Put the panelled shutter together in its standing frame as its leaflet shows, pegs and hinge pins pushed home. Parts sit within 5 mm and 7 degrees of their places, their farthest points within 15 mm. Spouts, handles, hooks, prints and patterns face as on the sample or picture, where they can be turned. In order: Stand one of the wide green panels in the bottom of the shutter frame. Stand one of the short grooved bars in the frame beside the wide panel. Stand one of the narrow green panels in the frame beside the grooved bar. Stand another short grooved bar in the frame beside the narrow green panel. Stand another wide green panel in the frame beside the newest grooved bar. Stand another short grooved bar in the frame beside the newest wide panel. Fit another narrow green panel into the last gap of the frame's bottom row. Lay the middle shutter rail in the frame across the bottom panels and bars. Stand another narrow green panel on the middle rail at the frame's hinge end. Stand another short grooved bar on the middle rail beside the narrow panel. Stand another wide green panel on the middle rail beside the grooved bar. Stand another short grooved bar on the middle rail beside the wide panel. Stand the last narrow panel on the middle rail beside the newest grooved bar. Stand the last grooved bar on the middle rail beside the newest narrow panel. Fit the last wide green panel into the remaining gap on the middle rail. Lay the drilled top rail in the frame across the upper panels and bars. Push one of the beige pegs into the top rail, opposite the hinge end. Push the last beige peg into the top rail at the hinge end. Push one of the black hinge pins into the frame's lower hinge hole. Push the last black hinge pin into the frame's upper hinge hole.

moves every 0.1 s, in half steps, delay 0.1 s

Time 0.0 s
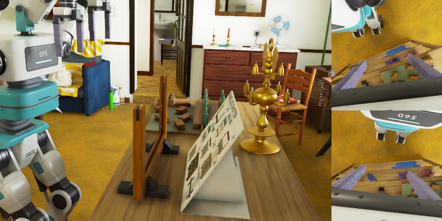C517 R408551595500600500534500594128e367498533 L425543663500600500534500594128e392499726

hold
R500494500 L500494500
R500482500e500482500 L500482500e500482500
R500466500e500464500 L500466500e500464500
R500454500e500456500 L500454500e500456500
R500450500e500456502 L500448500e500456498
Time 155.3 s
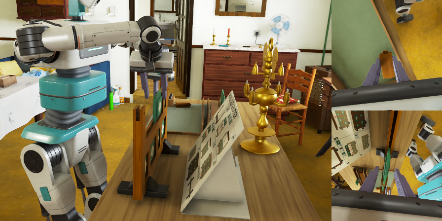C517 R493575534508585552401501515048e416527479 L497623682499600499409500542035e445548737

R503462535500488486500 L504434428487504520500
R507466566501482478500 L505434418485504522500
R507466586502480472500 L505434416485504524500
R506464592504478470500 L505432416483506524500
R508464592504478470500 L505432416483506524500
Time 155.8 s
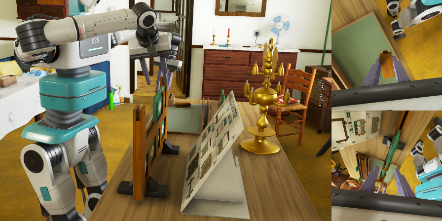C517 R494565549517582555402520501048e416524480 L498605662479597487412487546035e465542732

R508468594504478470500e520486513 L505432416483504522500e566458456
R508472594504478470500 L505430416483504522500
R505478596504478470500 L505430418483504522500
R505486598504478470500 L503430416485504524500
R507490598504478472500 L505430416483504524500
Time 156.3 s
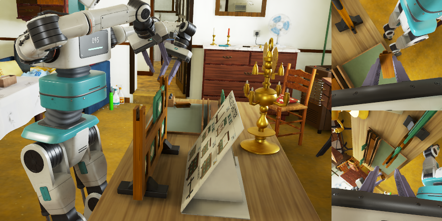C517 R496557575527574562413546481048e423521483 L499585639458587474419476553035e483531719

R507494598504478472500 L504434422483504522500
R507496600504478470500 L506438428485504520500e538476444
R506498594504480472500 L504450442488504517500
R505500583503482476500 L503466460492502511500
R505506565502486482500 L501480478495500505500
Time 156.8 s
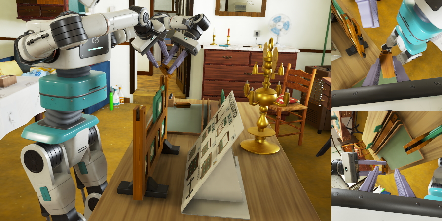C517 R497556602531565570434567467048e435521492 L501569620441574466426469560035e495525703

R508512543503494490500
R507512523503498496500
hold
hold
L500500500
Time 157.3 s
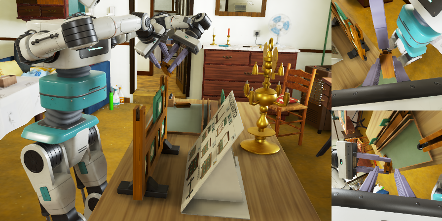C517 R499558611532562572440572465048e441522497 L501567618440572465427469560035e496524701

hold
R502506502
R503514508
R506522517498502500500
R511526524
R513524526
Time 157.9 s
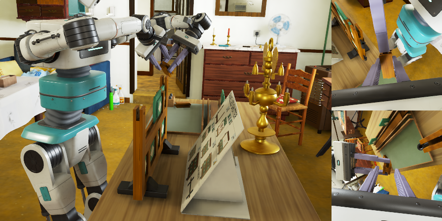C517 R499561612532562572440572465048e442522498 L501567618440572465427468560035e496524701

R513524526
R511522524
R510518519
R506510513
hold
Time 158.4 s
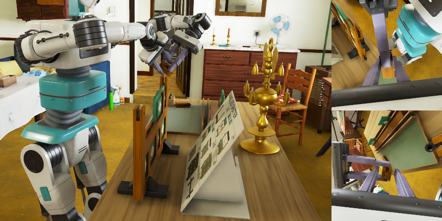C517 R502567619532562571440572465048e447524504 L501567618440572465427468560035e496524701

hold
R500500500500500500460
R500500500500500500460
R500500500500500500460
R500500500500500500460
hold
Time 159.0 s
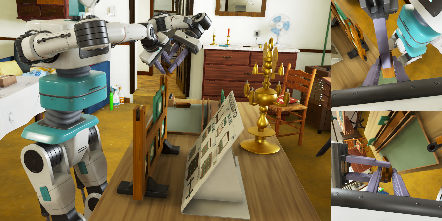C517 R503567620532562571440572465025e448524504 L501567618440572465427468560035e496524701

hold
L500500500500500500517
hold
hold
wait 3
L502498502
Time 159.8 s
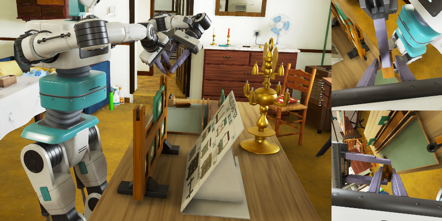C517 R503567620532562571440572465024e448524504 L501567618440572465427468560052e496524701

L511488506
R498498500 L521476511
R486490500498502502500e494476501 L530468518
R472478500495508505500 L539468523500498498484
R451464491490514513500 L551488527503494494500
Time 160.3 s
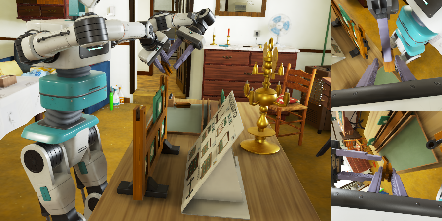C517 R501566620533563570439571465024e447522504 L506562621440572465426469560052e497523700

R437456475485518518500 L558516532503490492500
R438464447483522520500 L570538536506486489500
R448480420483522520500 L579552541506484485500
R463494402485520520500 L581556541506482485500e497508508
R476506394485520520500 L583558541506482485500e497504504
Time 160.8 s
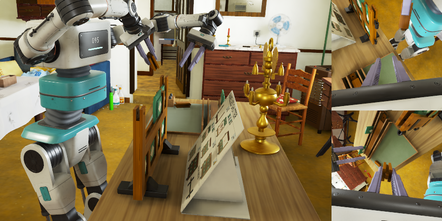C517 R486557606534577554422555470024e436506501 L525569631452579462417474550036e497524701

R480512390483520518500 L585556542508482483500e500508500
R481512388483518518500 L583556543508482483500
R481512388485518518500 L583554543506482483500
R481512388485518518500 L583554543506482483500
R481510388485518518500 L583556543508482483500
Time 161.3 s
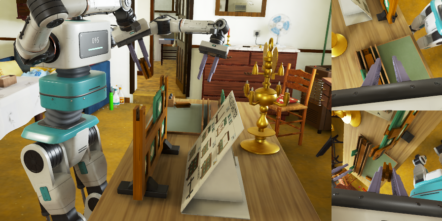C517 R481560576528588537410538479024e422507489 L548585643471587460407485533036e498528700

R481510388485520518500e451504475 L583554543506482483500
R481512388483520518500 L583554541506482485500
R481510388483520518500 L579552541506482485500
R481510386485518518500 L566548531506484487500
R480512390486518516500 L550544519506488489500
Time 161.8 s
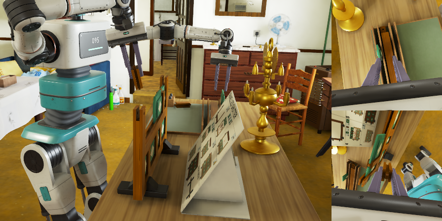C517 R475562546519596521402521493024e409509482 L570599655490592462401496516036e502533695

R491518400484518516500 L528536504
R507526416483518518500 L509530495
R534544440485520518500 L503518494
R555556463486520516500e565494525
R561556478488514513500e571496530
